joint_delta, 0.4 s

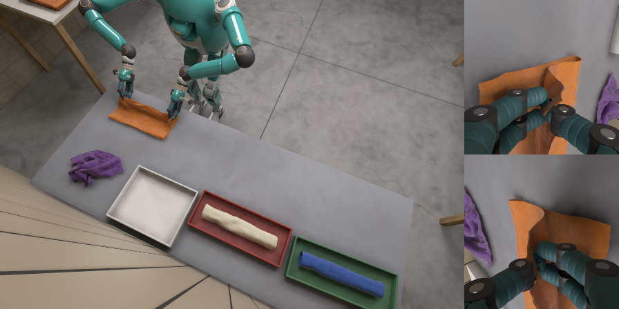R joints 96 59 -84 113 -150 64 93, 616 -116 55, 74 11 -66, -67 1 -75, 0, tips 0 -5 146, 12 3 147, -12 5 147. L joints 101 67 -93 117 -150 57 96, 606 164 47, 73 -10 -68, 68 -1 73, 0, tips 0 5 146, 12 -3 147, -12 -3 148. Torso joints 411. Base. Camera 1120 728 1116, -39 -16 -91, -42 91 2

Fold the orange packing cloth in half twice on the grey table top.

R481498498513465512521500t500515493i500487494m500488494 L483496501511467514518500t500485493i500512494m500513494 B500500500
